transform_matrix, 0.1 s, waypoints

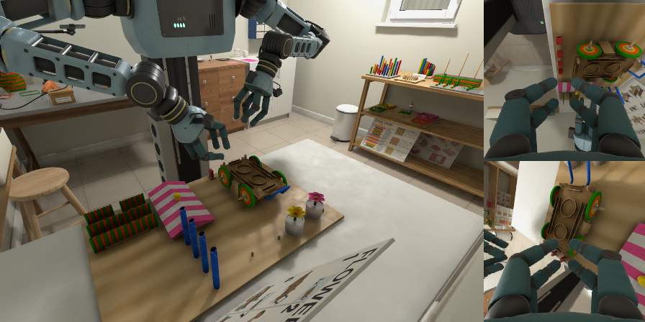R 363 -91 145, 10 60 -79, 32 -77 -55, 14, tips 18 -16 130, 19 14 129, -19 13 129, -19 -14 129. L 290 50 176, 4 -53 -85, 100 -1 5, 19, tips 19 17 131, 19 -18 130, -19 -17 130, -19 16 130. Base. Camera 829 -360 429, -69 51 -51, 59 80 0
right matrix: 0.942 0.321 0.097 0.363 0.200 -0.771 0.604 -0.091 0.268 -0.550 -0.791 0.145; gripper: 0.014; thumb: 0.018 -0.016 0.130; index: 0.019 0.014 0.129; middle: -0.019 0.013 0.129; ring: -0.019 -0.014 0.129
left matrix: 0.034 0.999 0.036 0.290 0.848 -0.010 -0.530 0.050 -0.529 0.048 -0.847 0.176; gripper: 0.019; thumb: 0.019 0.017 0.131; index: 0.019 -0.018 0.130; middle: -0.019 -0.017 0.130; ring: -0.019 0.016 0.130
base: 0.000 0.000 0.000

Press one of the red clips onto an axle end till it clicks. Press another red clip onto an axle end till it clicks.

right matrix: 0.875 -0.473 0.101 0.316 -0.440 -0.691 0.573 -0.073 -0.201 -0.546 -0.813 0.125; gripper: 0.020; thumb: 0.018 -0.018 0.132; index: 0.019 0.018 0.131; middle: -0.019 0.018 0.131; ring: -0.019 -0.018 0.131
left matrix: 0.051 0.998 0.037 0.282 0.846 -0.023 -0.533 0.042 -0.531 0.059 -0.846 0.123; gripper: 0.020; thumb: 0.019 0.019 0.131; index: 0.019 -0.018 0.131; middle: -0.019 -0.018 0.131; ring: -0.019 0.018 0.131
